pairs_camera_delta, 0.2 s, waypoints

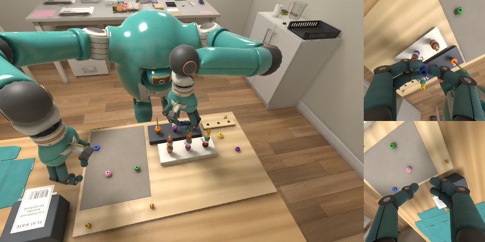R -271 128 475, -5 68 74, -23 71 -67, 22, tips 0 -21 146, 12 19 147, -12 19 147. L -2 17 599, -3 68 73, -91 -32 26, 6, tips 0 14 129, 12 -10 131, -12 -8 130. Base. Camera 622, 5 -67 -74

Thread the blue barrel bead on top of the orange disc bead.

R: position x=+0 y=+0 z=+0 thumb thumb_x=+0 thumb_y=+0 thumb_z=+0 index index_x=+0 index_y=+0 index_z=+0 middle middle_x=+0 middle_y=+0 middle_z=+0 | L: position x=-50 y=-34 z=+25 rotation rx=+0.0 ry=+2.4 rz=+2.7 grip=-4 thumb thumb_x=+0 thumb_y=-1 thumb_z=-1 index index_x=+0 index_y=+2 index_z=-1 middle middle_x=+0 middle_y=+0 middle_z=+0 | base forward=+0 left=+0 turn_left=+0.0
